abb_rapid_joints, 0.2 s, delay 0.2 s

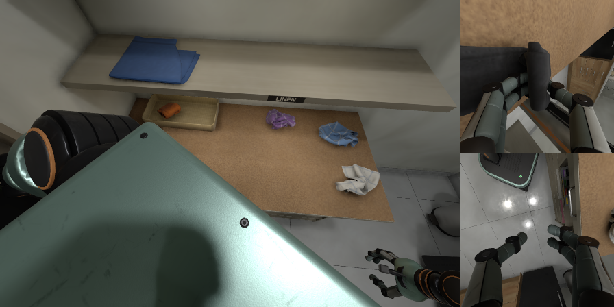R joints -18 45 121 47 -91 -2, 340 -342 988, 4 10 -99, 91 41 7, 32, tips 0 -25 145, 12 24 147, -12 24 146. L joints -47 47 88 111 -48 59, 170 349 850, 20 -65 -73, 23 -69 68, 16, tips 0 18 146, 12 -16 147, -12 -15 147. Torso joints 891. Base. Head 40 62. Camera 100 42 1633, 36 30 -88, 64 -77 0
T_ROB_R: MoveAbsJ [-17.7,44.7,121.3,46.9,-91.2,-2.5], vmax, fine, tool0;
T_ROB_R: g_MoveTo 32.1;
T_ROB_R: Set_thumb [0.0,-25.0,145.4];
T_ROB_R: Set_index [11.5,24.3,146.8];
T_ROB_R: Set_middle [-11.5,24.0,146.3];
T_ROB_L: MoveAbsJ [-47.4,47.2,88.2,110.8,-48.3,59.4], vmax, fine, tool0;
T_ROB_L: g_MoveTo 16.3;
T_ROB_L: Set_thumb [0.0,17.9,145.9];
T_ROB_L: Set_index [11.5,-15.6,146.6];
T_ROB_L: Set_middle [-11.5,-15.3,146.8];
Set_torso [890.6];
Set_base [0.0,0.0,0.0];
Set_head [39.9,61.9];

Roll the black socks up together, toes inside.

T_ROB_R: g_MoveTo 32.3;
T_ROB_R: Set_thumb [0.0,-24.9,145.4];
T_ROB_R: Set_index [11.5,24.4,146.9];
T_ROB_R: Set_middle [-11.5,24.7,146.8];
T_ROB_L: MoveAbsJ [-45.8,45.1,85.0,114.0,-50.7,55.5], vmax, fine, tool0;
T_ROB_L: g_MoveTo 13.7;
T_ROB_L: Set_thumb [0.0,16.6,145.4];
T_ROB_L: Set_index [11.5,-13.7,145.9];
T_ROB_L: Set_middle [-11.5,-13.6,146.1];
Set_base [-0.1,0.0,0.0];
